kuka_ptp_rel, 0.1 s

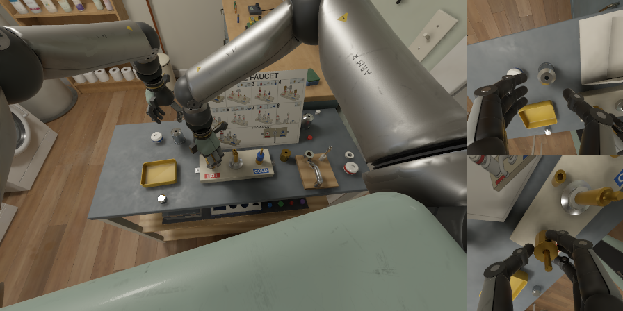R joints 106 6 -127 97 -55 15 -32, 481 -32 82, -5 -4 -100, -85 -52 7, 37, tips 0 -27 145, 23 10 147, 0 28 147, -23 13 147. L joints 104 1 -131 56 -61 33 -148, 672 83 142, 1 0 -100, -44 -90 0, 58, tips 0 39 145, 23 -37 146, 0 -37 147, -23 -37 146. Torso joints 758. Base. Head -16 58. Camera 123 -19 669, 51 -15 -85, -27 -96 0

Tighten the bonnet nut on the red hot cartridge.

R: PTP_REL {A1 -1.16, A2 1.14, A3 1.61, A4 -0.13, A5 -1.38, A6 -0.76, A7 8.04}
R: GRIP(29.1)
R: SET_thumb({thumb_x 0.0, thumb_y 7.9, thumb_z -2.5})
R: SET_index({index_x 0.0, index_y -1.9, index_z -1.6})
R: SET_middle({middle_x 0.0, middle_y -4.5, middle_z -1.0})
R: SET_ring({ring_x 0.0, ring_y -4.6, ring_z -1.9})
L: PTP_REL {A1 0.02, A2 0.05, A3 0.03, A4 0.08, A5 0.00, A6 -0.04, A7 0.02}
